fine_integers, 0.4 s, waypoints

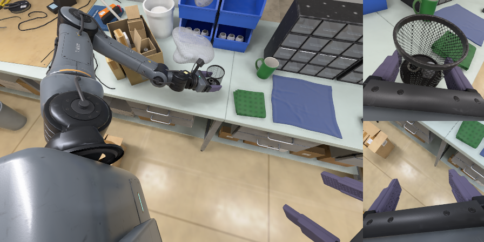R 398 -58 375, -5 56 -83, 99 16 5, 94. L 518 424 109, 91 -1 -42, 0 -100 2, 81. Base. Camera 184 55 673, 17 38 -91, 92 -40 0
39760,-5806,37478,-17067,-20455,-5785,9400,51837,42409,10900,26360,162,16785,8076,0,0,0

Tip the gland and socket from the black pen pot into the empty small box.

39761,-5792,37471,-17070,-20459,-5779,9400,49734,49645,18486,26179,2595,16575,7076,-7,13,0
